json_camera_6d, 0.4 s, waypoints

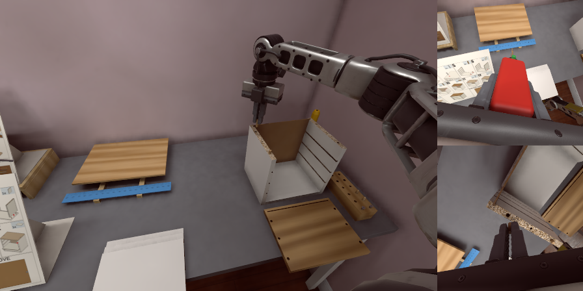R 129 -86 609, 0 79 62, 84 34 -42, 6. L -439 10 212, 15 30 94, 96 17 -21, 42. Base. Head -25 39. Camera 1353, 0 -78 -63
{"right": {"position": [0.129, -0.086, 0.609], "rotation": [0.541, -0.520, 0.660, 0.841, 0.336, -0.425], "gripper": 0.006}, "left": {"position": [-0.439, 0.010, 0.212], "rotation": [0.218, -0.939, 0.267, 0.965, 0.166, -0.205], "gripper": 0.042}, "base": [0.000, 0.000, 0.000], "head": [-0.436, 0.675]}

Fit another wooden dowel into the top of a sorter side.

{"right": {"position": [0.129, -0.087, 0.615], "rotation": [0.542, -0.524, 0.657, 0.841, 0.340, -0.422], "gripper": 0.000}, "left": {"position": [-0.438, 0.009, 0.211], "rotation": [0.222, -0.938, 0.266, 0.963, 0.169, -0.208], "gripper": 0.032}, "base": [0.000, 0.000, 0.000], "head": [-0.438, 0.675]}
